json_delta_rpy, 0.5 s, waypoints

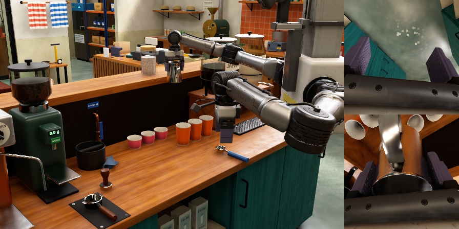R 544 -616 434, 0 0 -100, 94 33 0, 76. L 405 273 387, 0 0 -100, 0 -100 0, 94. Base. Camera 601 1377 815, -2 -95 -31, -100 2 1

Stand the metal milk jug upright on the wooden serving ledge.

{"right": {"position": {"x": 0.0, "y": 0.0, "z": 12.0}, "grip": 0.71}, "left": {"position": {"x": 0.0, "y": 0.0, "z": 11.0}}, "base": {"forward": 0.0, "left": 0.1, "turn_left": 0.0}}
